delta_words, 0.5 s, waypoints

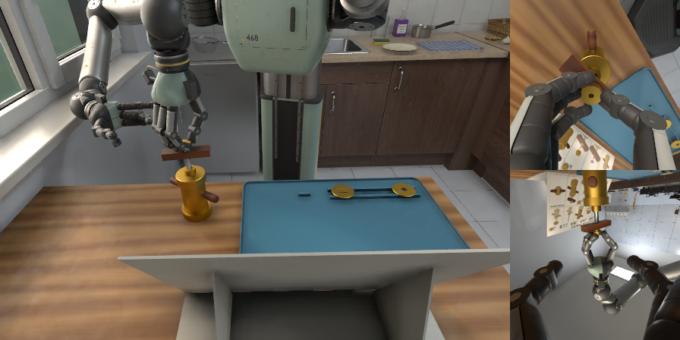R -316 334 714, 77 0 -64, 64 1 77, 80, tips 0 -50 145, 23 102 129, 0 48 147, -23 102 129. L -154 308 591, -1 100 1, 69 0 73, 21, tips 0 16 143, 23 -9 143, 0 -23 147, -23 -9 143. Base. Camera 505, -2 55 84, 100 3 0

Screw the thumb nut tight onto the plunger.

R right 0 close 1t500500500i500500500m500501500r500500500 L right 0 cw 51 tipleft 1 close 15t500495498i500498501m500512497r500499501 B500500500
